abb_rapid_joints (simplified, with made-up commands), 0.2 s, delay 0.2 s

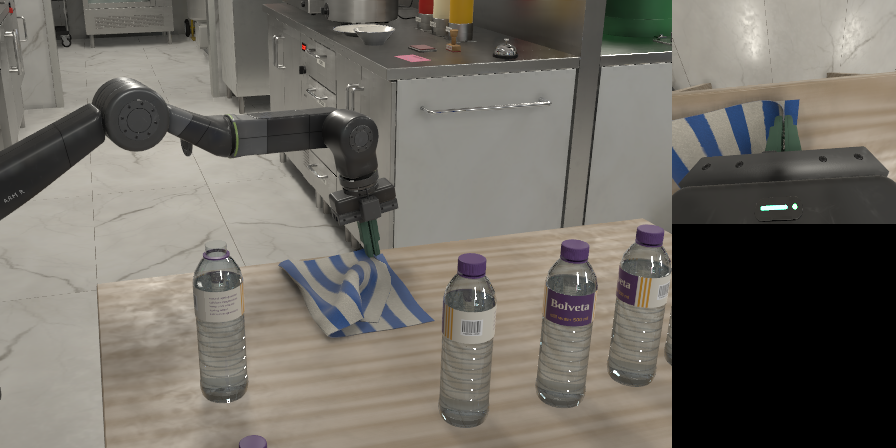R joints 33 77 16 -1 77 101, 705 -493 26, 15 -11 -98, 71 -68 19, 2. Torso joints 343. Camera -544 -1106 608, 82 45 -36, 48 -88 -1
MoveAbsJ [32.6,76.6,15.8,-0.9,76.5,101.3], v10, fine, tool0;
g_MoveTo 1.8;
Set_torso [343.0];

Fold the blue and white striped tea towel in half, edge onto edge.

MoveAbsJ [32.6,77.0,15.3,-0.9,75.9,101.3], v30, fine, tool0;
g_MoveTo 35.8;
